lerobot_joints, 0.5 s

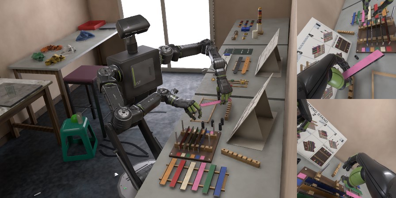R joints 68 20 -92 121 -2 -82 80, 463 62 176, 52 14 -84, 77 35 53, 20, tips 15 29 125, 24 65 125, 7 65 126, -10 40 66, -21 39 60. L joints 62 81 -68 118 79 -61 17, 406 323 145, -19 1 -98, -91 37 18, 25, tips 15 -26 124, 23 -66 126, 7 -66 126, -10 -40 61, -21 -40 55. Torso joints 419. Base. Camera 1526 -943 1051, -74 50 -45, 60 79 -13
{"right_j1.pos": 68.0, "right_j2.pos": 20.1, "right_j3.pos": -92.1, "right_j4.pos": 120.9, "right_j5.pos": -1.6, "right_j6.pos": -81.8, "right_j7.pos": 79.8, "right_grip.pos": 21, "right_thumb_x.pos": 14.9, "right_thumb_y.pos": 29.3, "right_thumb_z.pos": 124.9, "right_index_x.pos": 24.1, "right_index_y.pos": 64.6, "right_index_z.pos": 125.5, "right_middle_x.pos": 6.9, "right_middle_y.pos": 64.8, "right_middle_z.pos": 125.9, "right_ring_x.pos": -9.8, "right_ring_y.pos": 40.2, "right_ring_z.pos": 66.1, "right_little_x.pos": -21.4, "right_little_y.pos": 39.0, "right_little_z.pos": 59.5, "left_j1.pos": 62.4, "left_j2.pos": 80.6, "left_j3.pos": -68.0, "left_j4.pos": 117.9, "left_j5.pos": 79.5, "left_j6.pos": -61.1, "left_j7.pos": 16.7, "left_grip.pos": 26, "left_thumb_x.pos": 15.1, "left_thumb_y.pos": -26.1, "left_thumb_z.pos": 124.5, "left_index_x.pos": 23.4, "left_index_y.pos": -66.2, "left_index_z.pos": 125.5, "left_middle_x.pos": 6.5, "left_middle_y.pos": -66.0, "left_middle_z.pos": 125.6, "left_ring_x.pos": -9.5, "left_ring_y.pos": -40.3, "left_ring_z.pos": 61.1, "left_little_x.pos": -21.4, "left_little_y.pos": -40.3, "left_little_z.pos": 55.3, "t1.pos": 419.0, "forward.pos": 0.0, "left.pos": 0.0, "turn_left.pos": 0.0}

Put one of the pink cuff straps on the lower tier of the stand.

{"right_j1.pos": 66.2, "right_j2.pos": 12.2, "right_j3.pos": -99.0, "right_j4.pos": 121.0, "right_j5.pos": -27.5, "right_j6.pos": -96.4, "right_j7.pos": 84.8, "right_grip.pos": 21, "right_thumb_x.pos": 15.0, "right_thumb_y.pos": 29.7, "right_thumb_z.pos": 124.9, "right_index_x.pos": 24.1, "right_index_y.pos": 64.1, "right_index_z.pos": 125.5, "right_middle_x.pos": 6.9, "right_middle_y.pos": 64.1, "right_middle_z.pos": 125.9, "right_ring_x.pos": -9.9, "right_ring_y.pos": 40.4, "right_ring_z.pos": 65.6, "right_little_x.pos": -21.3, "right_little_y.pos": 39.1, "right_little_z.pos": 59.0, "left_j1.pos": 76.9, "left_j2.pos": 55.8, "left_j3.pos": -70.3, "left_j4.pos": 109.6, "left_j5.pos": 70.9, "left_j6.pos": -85.7, "left_j7.pos": 50.2, "left_grip.pos": 11, "left_thumb_x.pos": 15.2, "left_thumb_y.pos": -30.7, "left_thumb_z.pos": 123.6, "left_index_x.pos": 23.9, "left_index_y.pos": -65.0, "left_index_z.pos": 124.7, "left_middle_x.pos": 6.5, "left_middle_y.pos": -63.5, "left_middle_z.pos": 124.9, "left_ring_x.pos": -9.6, "left_ring_y.pos": -40.4, "left_ring_z.pos": 60.9, "left_little_x.pos": -21.2, "left_little_y.pos": -40.3, "left_little_z.pos": 55.2, "t1.pos": 418.7, "forward.pos": 0.0, "left.pos": 0.0, "turn_left.pos": 0.0}
